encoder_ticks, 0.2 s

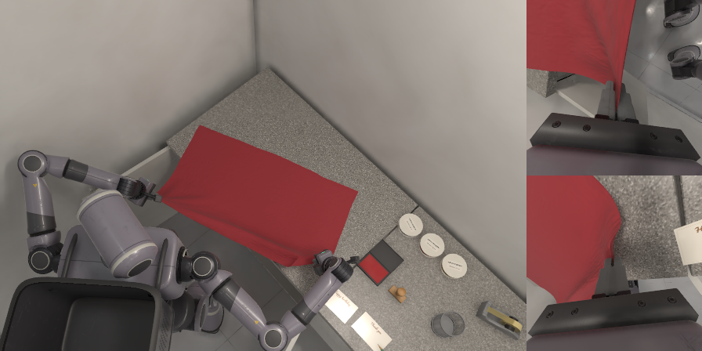R joints 101 135 -90 95 106 -94 -157, 127 -623 954, 31 26 -92, -81 -44 -39, 3. L joints 115 15 -113 121 -92 58 -14, 349 12 944, 23 -16 -96, -84 47 -28, 7. Torso joints 363. Camera -214 -472 2509, 39 4 -92, 6 -100 -1
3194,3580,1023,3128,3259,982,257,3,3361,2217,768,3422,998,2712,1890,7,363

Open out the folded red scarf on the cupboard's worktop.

3191,3578,1022,3127,3259,980,259,0,3360,2217,768,3423,997,2711,1891,0,363
